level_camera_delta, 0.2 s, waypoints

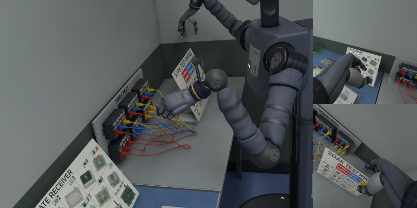R 105 524 1930, 15 99 -4, -95 15 26, 49, tips 15 15 125, 21 79 125, 4 79 125, -13 80 122, -28 82 110. L -58 568 1123, -45 75 49, 85 21 48, 10, tips 15 -29 125, 15 -65 125, 6 -43 74, -10 -40 66, -21 -39 59. Base. Camera 953, -6 43 90, 99 15 0

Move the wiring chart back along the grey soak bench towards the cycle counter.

R513487498500500499501t500500500i500500500r500500500l500500500 L500500500i500500500m500499500r500500500l500500500 B500500500
